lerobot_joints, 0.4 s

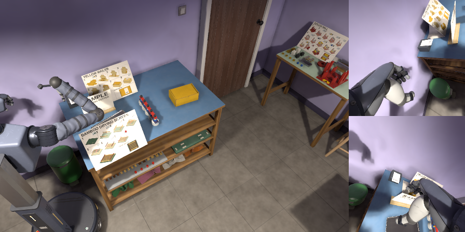R joints 63 44 -33 122 59 -108 43, 498 -204 1215, 0 0 -100, 99 17 0, 80, tips 15 -1 125, 21 95 126, 4 94 125, -13 95 122, -28 95 107. L joints 50 43 -30 128 54 -103 38, 481 188 1155, 0 0 -100, -96 26 0, 35, tips 15 -21 124, 21 -72 125, 4 -72 125, -12 -72 122, -28 -75 109. Torso joints 799. Base. Camera -848 -839 2397, 67 -7 -74, -10 -100 0
{"right_j1.pos": 63.1, "right_j2.pos": 43.7, "right_j3.pos": -32.8, "right_j4.pos": 122.4, "right_j5.pos": 59.2, "right_j6.pos": -107.8, "right_j7.pos": 42.8, "right_grip.pos": 83, "right_thumb_x.pos": 14.9, "right_thumb_y.pos": -0.7, "right_thumb_z.pos": 124.6, "right_index_x.pos": 21.0, "right_index_y.pos": 94.6, "right_index_z.pos": 125.8, "right_middle_x.pos": 4.2, "right_middle_y.pos": 94.3, "right_middle_z.pos": 125.4, "right_ring_x.pos": -12.6, "right_ring_y.pos": 94.7, "right_ring_z.pos": 121.6, "right_little_x.pos": -27.8, "right_little_y.pos": 95.5, "right_little_z.pos": 106.8, "left_j1.pos": 50.4, "left_j2.pos": 43.4, "left_j3.pos": -30.2, "left_j4.pos": 127.8, "left_j5.pos": 54.2, "left_j6.pos": -102.7, "left_j7.pos": 38.4, "left_grip.pos": 37, "left_thumb_x.pos": 15.2, "left_thumb_y.pos": -21.4, "left_thumb_z.pos": 124.0, "left_index_x.pos": 21.1, "left_index_y.pos": -71.9, "left_index_z.pos": 125.1, "left_middle_x.pos": 4.2, "left_middle_y.pos": -71.7, "left_middle_z.pos": 124.9, "left_ring_x.pos": -12.1, "left_ring_y.pos": -72.1, "left_ring_z.pos": 121.8, "left_little_x.pos": -27.9, "left_little_y.pos": -75.0, "left_little_z.pos": 108.9, "t1.pos": 799.4, "forward.pos": 0.0, "left.pos": 0.0, "turn_left.pos": 0.0}

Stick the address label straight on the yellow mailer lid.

{"right_j1.pos": 63.1, "right_j2.pos": 43.7, "right_j3.pos": -32.8, "right_j4.pos": 122.6, "right_j5.pos": 59.2, "right_j6.pos": -108.0, "right_j7.pos": 42.9, "right_grip.pos": 83, "right_thumb_x.pos": 15.0, "right_thumb_y.pos": -0.7, "right_thumb_z.pos": 124.6, "right_index_x.pos": 21.0, "right_index_y.pos": 94.7, "right_index_z.pos": 125.8, "right_middle_x.pos": 4.3, "right_middle_y.pos": 94.3, "right_middle_z.pos": 125.3, "right_ring_x.pos": -12.6, "right_ring_y.pos": 94.9, "right_ring_z.pos": 121.6, "right_little_x.pos": -27.7, "right_little_y.pos": 95.3, "right_little_z.pos": 106.7, "left_j1.pos": 50.2, "left_j2.pos": 43.4, "left_j3.pos": -30.1, "left_j4.pos": 128.0, "left_j5.pos": 54.2, "left_j6.pos": -102.7, "left_j7.pos": 38.5, "left_grip.pos": 37, "left_thumb_x.pos": 15.4, "left_thumb_y.pos": -22.0, "left_thumb_z.pos": 124.2, "left_index_x.pos": 21.1, "left_index_y.pos": -71.3, "left_index_z.pos": 125.3, "left_middle_x.pos": 4.2, "left_middle_y.pos": -71.0, "left_middle_z.pos": 125.0, "left_ring_x.pos": -12.1, "left_ring_y.pos": -72.8, "left_ring_z.pos": 121.7, "left_little_x.pos": -27.9, "left_little_y.pos": -74.9, "left_little_z.pos": 108.9, "t1.pos": 799.4, "forward.pos": -0.1, "left.pos": 0.0, "turn_left.pos": -14.2}
